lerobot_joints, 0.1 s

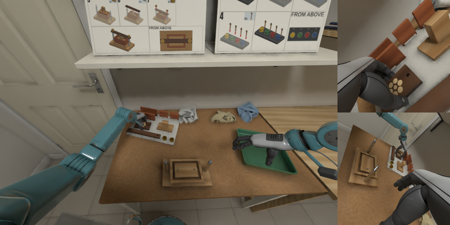R joints 64 75 -66 117 97 -53 -31, 413 -265 192, 0 0 -100, 42 91 0, 96, tips 15 -12 123, 21 106 124, 4 106 125. L joints 36 22 -19 72 23 -59 7, 606 285 27, -1 0 -100, -100 7 1, 54, tips 19 -23 127, 21 -94 126, 3 -92 125. Torso joints 316. Base. Head 11 43. Camera 146 15 617, 72 13 -68, 18 -98 0
{"right_j1.pos": 64.0, "right_j2.pos": 75.4, "right_j3.pos": -66.4, "right_j4.pos": 117.4, "right_j5.pos": 97.4, "right_j6.pos": -53.2, "right_j7.pos": -31.0, "right_grip.pos": 100, "right_thumb_x.pos": 15.0, "right_thumb_y.pos": -12.0, "right_thumb_z.pos": 123.1, "right_index_x.pos": 21.2, "right_index_y.pos": 105.6, "right_index_z.pos": 124.3, "right_middle_x.pos": 4.1, "right_middle_y.pos": 106.3, "right_middle_z.pos": 125.3, "left_j1.pos": 36.4, "left_j2.pos": 21.6, "left_j3.pos": -19.1, "left_j4.pos": 71.9, "left_j5.pos": 23.4, "left_j6.pos": -58.9, "left_j7.pos": 7.5, "left_grip.pos": 57, "left_thumb_x.pos": 19.1, "left_thumb_y.pos": -23.5, "left_thumb_z.pos": 126.7, "left_index_x.pos": 21.0, "left_index_y.pos": -93.6, "left_index_z.pos": 126.0, "left_middle_x.pos": 3.2, "left_middle_y.pos": -91.9, "left_middle_z.pos": 125.3, "t1.pos": 316.4, "forward.pos": 0.0, "left.pos": 0.0, "turn_left.pos": 0.0, "pan.pos": 10.5, "tilt.pos": 43.1}

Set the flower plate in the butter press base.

{"right_j1.pos": 64.0, "right_j2.pos": 75.5, "right_j3.pos": -66.4, "right_j4.pos": 117.4, "right_j5.pos": 97.5, "right_j6.pos": -53.2, "right_j7.pos": -31.0, "right_grip.pos": 100, "right_thumb_x.pos": 15.0, "right_thumb_y.pos": -12.0, "right_thumb_z.pos": 123.1, "right_index_x.pos": 21.2, "right_index_y.pos": 105.6, "right_index_z.pos": 124.3, "right_middle_x.pos": 4.0, "right_middle_y.pos": 106.3, "right_middle_z.pos": 125.3, "left_j1.pos": 36.4, "left_j2.pos": 22.5, "left_j3.pos": -18.7, "left_j4.pos": 75.8, "left_j5.pos": 23.5, "left_j6.pos": -62.3, "left_j7.pos": 8.4, "left_grip.pos": 41, "left_thumb_x.pos": 18.2, "left_thumb_y.pos": -46.2, "left_thumb_z.pos": 121.6, "left_index_x.pos": 21.2, "left_index_y.pos": -88.7, "left_index_z.pos": 126.5, "left_middle_x.pos": 4.0, "left_middle_y.pos": -76.8, "left_middle_z.pos": 123.6, "t1.pos": 316.4, "forward.pos": 0.0, "left.pos": -0.3, "turn_left.pos": 0.0, "pan.pos": 10.5, "tilt.pos": 43.1}
